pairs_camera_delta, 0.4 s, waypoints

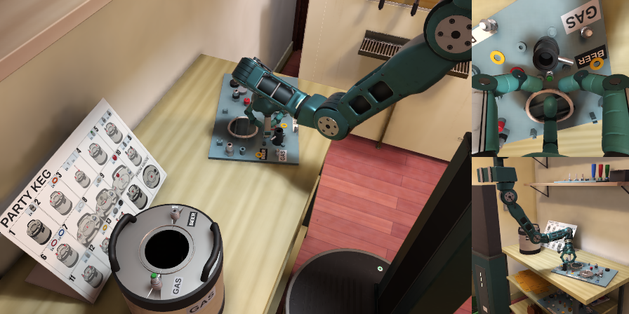R 90 -85 1245, 0 68 73, -86 37 -35, 23, tips 0 -20 136, 17 10 136, -17 10 136. Base. Camera 1705, 0 -68 -73

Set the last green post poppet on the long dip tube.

position x=+3 y=+22 z=+22 rotation rx=+0.5 ry=+0.3 rz=+0.4 grip=+1 index index_x=+0 index_y=+0 index_z=+0 middle middle_x=+0 middle_y=+0 middle_z=+0
